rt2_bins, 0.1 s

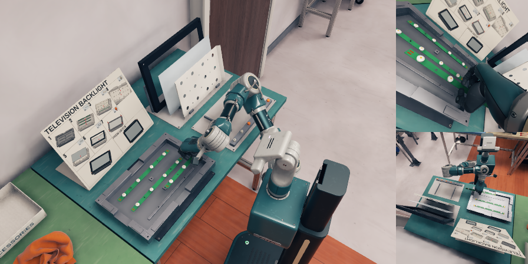R 402 -30 75, 0 -1 -100, 99 -16 0, 3, tips 18 34 106, 18 58 107, 7 44 64, -10 42 57, -22 42 52. Base. Camera 29 692 1205, 28 -59 -76, -91 -42 -1

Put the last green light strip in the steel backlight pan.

0 131 146 128 128 128 128 254 128 128 128 128 128 128 128 128 128 128 128 128 128 128 128 128 128 128
